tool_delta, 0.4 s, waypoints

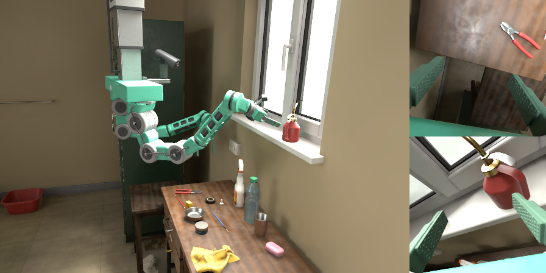R 322 288 1350, 80 38 46, 35 32 -88, 104. L 22 652 1857, 6 98 -20, -95 -1 -32, 104. Base. Camera 875, 1 28 96, 100 -3 0

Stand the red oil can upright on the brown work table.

R472546474483473467500 L500500500 B500500500
